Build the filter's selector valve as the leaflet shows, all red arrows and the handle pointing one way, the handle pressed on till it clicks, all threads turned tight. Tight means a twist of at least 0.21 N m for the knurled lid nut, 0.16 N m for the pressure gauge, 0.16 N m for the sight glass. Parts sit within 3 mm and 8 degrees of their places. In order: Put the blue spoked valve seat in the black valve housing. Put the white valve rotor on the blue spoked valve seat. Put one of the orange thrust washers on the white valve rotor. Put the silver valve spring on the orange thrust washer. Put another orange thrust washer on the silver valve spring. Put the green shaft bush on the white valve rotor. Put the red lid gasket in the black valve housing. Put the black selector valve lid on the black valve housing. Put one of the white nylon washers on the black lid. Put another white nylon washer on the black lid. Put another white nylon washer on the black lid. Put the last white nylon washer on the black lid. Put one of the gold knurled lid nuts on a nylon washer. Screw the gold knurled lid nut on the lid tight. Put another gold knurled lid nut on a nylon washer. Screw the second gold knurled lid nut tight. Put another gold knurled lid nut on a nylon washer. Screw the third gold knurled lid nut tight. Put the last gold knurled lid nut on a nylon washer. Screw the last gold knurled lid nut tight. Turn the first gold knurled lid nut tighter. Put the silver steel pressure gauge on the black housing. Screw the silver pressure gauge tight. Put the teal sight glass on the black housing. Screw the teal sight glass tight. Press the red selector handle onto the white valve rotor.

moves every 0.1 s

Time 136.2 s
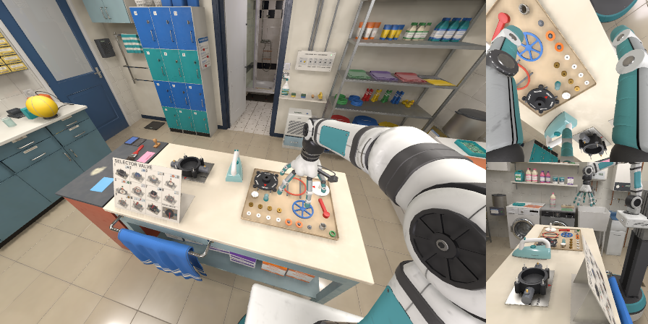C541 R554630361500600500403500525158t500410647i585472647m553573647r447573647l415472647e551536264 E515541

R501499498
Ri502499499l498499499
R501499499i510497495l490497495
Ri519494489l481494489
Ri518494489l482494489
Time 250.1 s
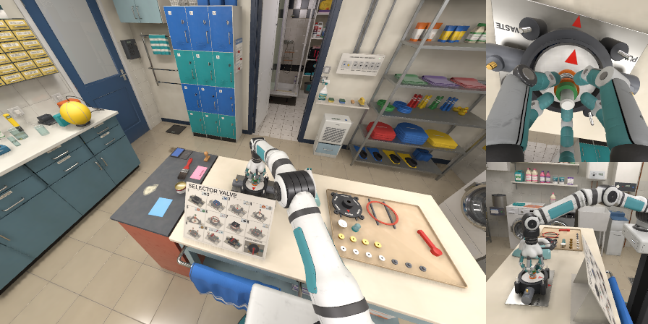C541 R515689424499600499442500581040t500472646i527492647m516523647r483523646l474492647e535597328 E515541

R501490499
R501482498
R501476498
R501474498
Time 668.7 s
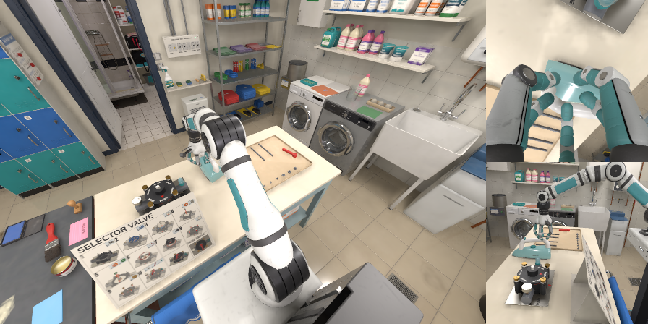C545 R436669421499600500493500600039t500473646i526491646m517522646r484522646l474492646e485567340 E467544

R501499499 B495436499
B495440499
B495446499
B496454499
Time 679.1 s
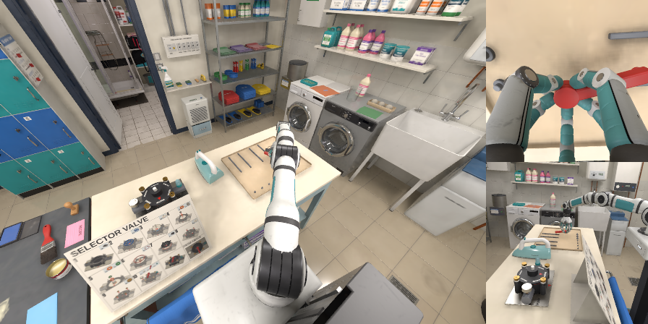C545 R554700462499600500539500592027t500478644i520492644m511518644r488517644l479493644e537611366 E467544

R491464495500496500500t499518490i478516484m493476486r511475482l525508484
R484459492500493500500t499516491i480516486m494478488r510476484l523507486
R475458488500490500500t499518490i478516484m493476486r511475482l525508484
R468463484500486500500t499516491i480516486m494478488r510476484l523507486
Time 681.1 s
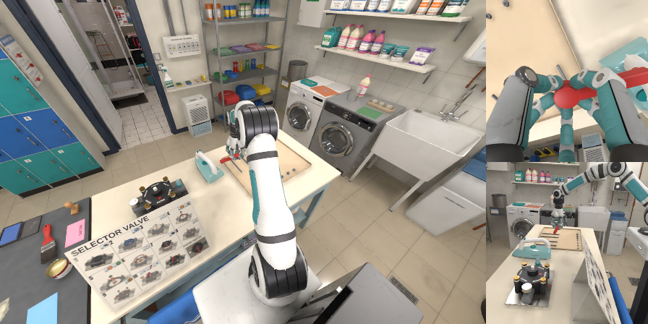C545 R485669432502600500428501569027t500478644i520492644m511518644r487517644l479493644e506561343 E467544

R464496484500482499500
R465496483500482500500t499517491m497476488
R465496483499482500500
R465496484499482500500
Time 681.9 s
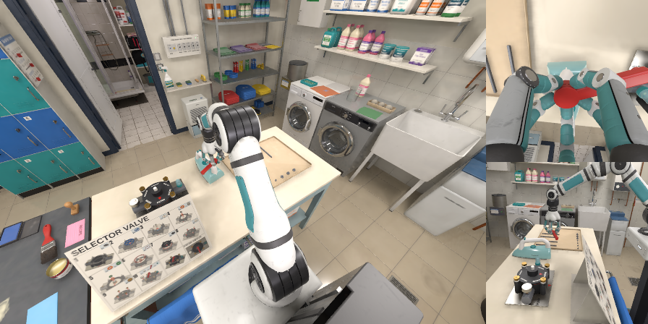C545 R455666418504600500402503522027t500478644i520492644m511518644r488517644l479493644e494558336 E467544

R465497484499482500500
R465497484499482500500
R465498484500482500500
R465498484500482500500t499517490m498476488
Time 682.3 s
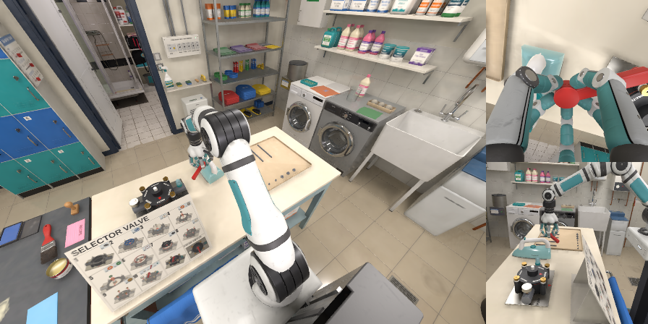C545 R439666411504600501400504495027t500478644i520492644m511518644r488517644l479493644e487559333 E467544

R466498484499482499500
R466498484499482499500
R465498485499482500500
R465499484499482500500
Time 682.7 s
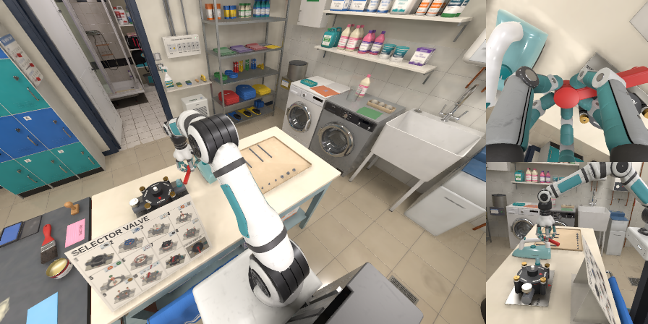C545 R424665405505600501405505468027t500478644i520492644m511518644r488517644l479493644e480562331 E467544

R466499484500482500500
R466499484500482500500
R466499484499482500500
R465499484499482500500t499517490i481518485m499475488l522507487
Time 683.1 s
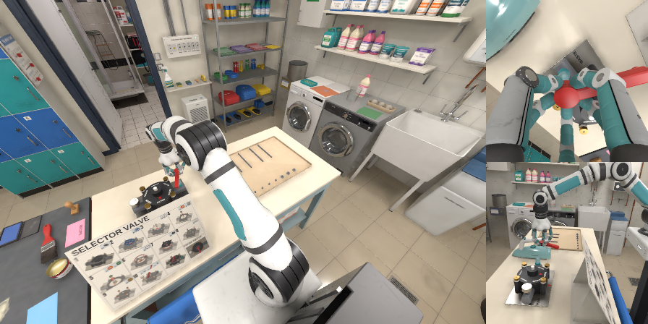C545 R408665398506600501418506443027t500478644i520492644m511518644r488517644l479493644e473565329 E467544

R462501483499482500500t499517490
R458502481499483500500t499517490
R455504479499485499500t499517490
R455506479500488500500t499517490
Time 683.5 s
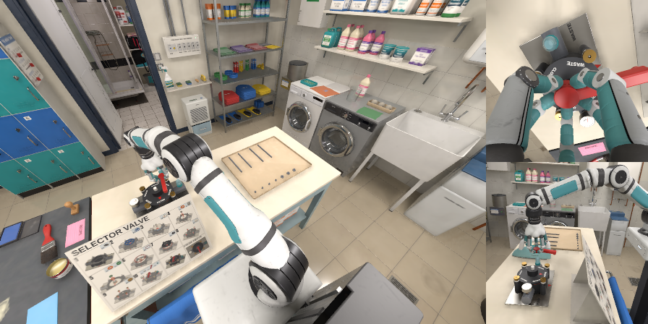C545 R390667390507600502434506425027t500478644i521492644m512518644r488517644l479493644e463574328 E467544

R462512482500493500500t499517490
R472517487500496501500t499519488i479519483m498473486r510474482l524508485
R486520493t499519488
R496519498t499517490i481519485m499475488r509476484l522507487
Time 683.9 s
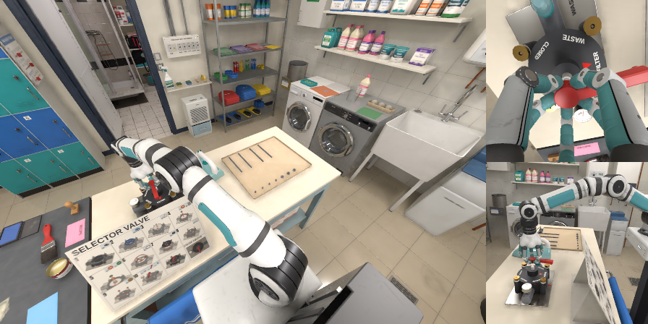C544 R379674385507600502438506422027t500478644i521492644m512518644r488517644l479493644e456583327 E467544

R502512500t499517490
Rt499517490
Rt499517490m499474487
Rt499517490
Rt499517490
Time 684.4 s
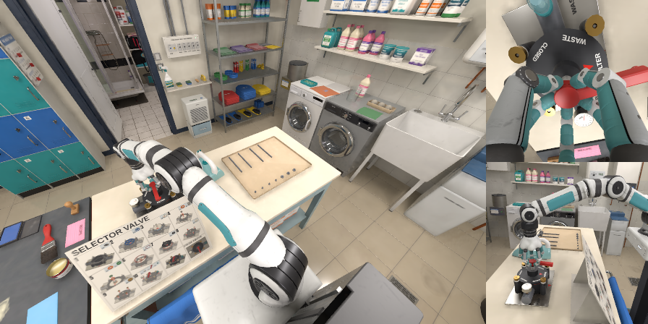C544 R379677385506600502438506422027t500478644i521492644m512518644r488517644l479493644e455585327 E467544

Rt499517489
Rt499517490
R503499501t499517490
R503499501500500499500t499517490
Rt499517490
Rt499517490
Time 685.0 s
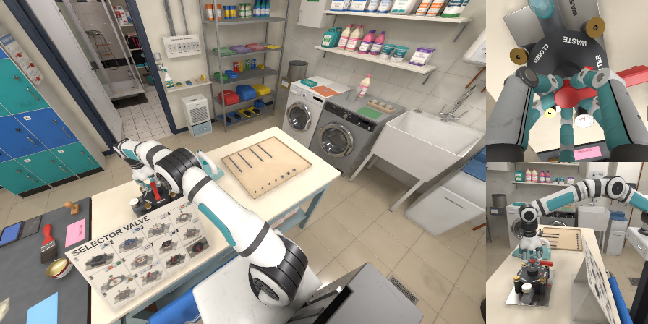C545 R380677385507600502438506422027t500478644i521492644m512518644r488517644l479493644e455585327 E467544

R502498499t499517490
R502499499499500500500t499517490
R501502499497499500500t499517490i480520484
R501506500496498500500t499517490
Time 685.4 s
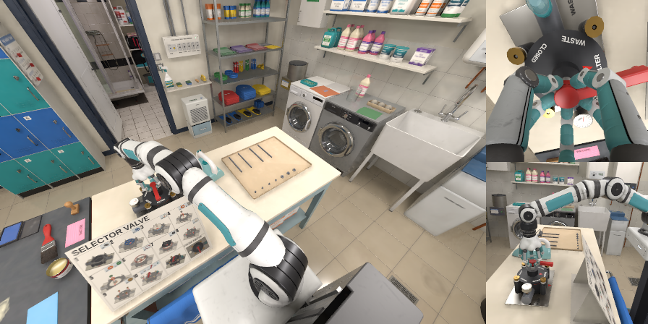C544 R379678385507600500439504421027t500478644i521492644m512518644r487517644l479493644e455586328 E467544

R501509500t499517490r510476483
R501510499499499500500t499517490m500474487
R501509499t499517490
R502510499t498517490l521506488
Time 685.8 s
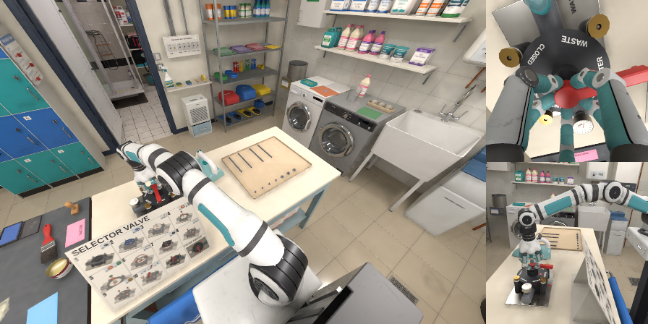C544 R379683385508600498440503420027t500478644i521492644m512518644r488517644l479493643e454590329 E467544

R502510500t498517490
R502509500t498518489i479520483m498472486r511475482l523507487
R502509500t498521486i475521479m495470482r513472478l526508483
Rt498524484i472522475m493467479r515470475l529509480
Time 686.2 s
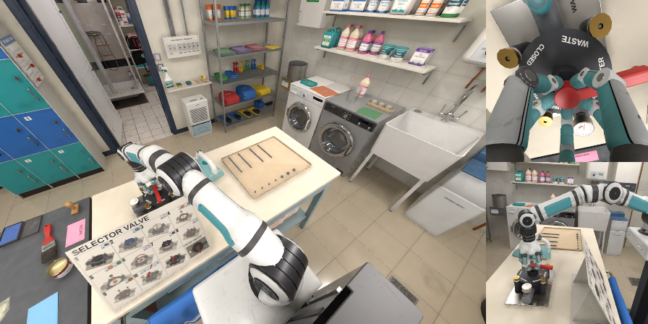C544 R379684386507600498440503420027t500478644i521492644m512518644r488516643l480493643e453591330 E467544

R502508499t498525483i470522474m492466477r516469473l531510478
Rt498524483
R502506499t498524484m492466478l531509479
R502503499t498524484r516469474
R502499499t498524484
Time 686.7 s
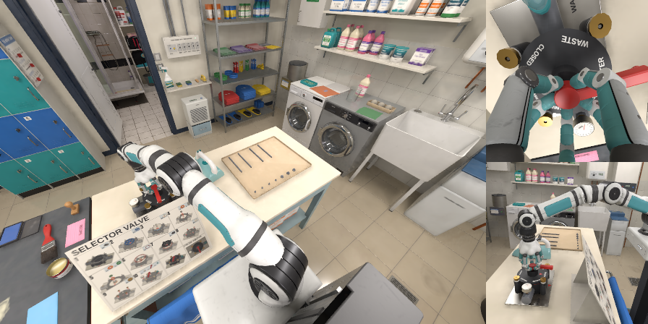C544 R379684385508600498440503420026t500478643i520492644m512518644r488516643l480494643e453591329 E467544

R502496499t498524484
R502494499t498524484r516469473
Rt498521487i475521479m496469482r513472478l526507483
R502495500t498519488i477521481m497471484r512474480l524506485
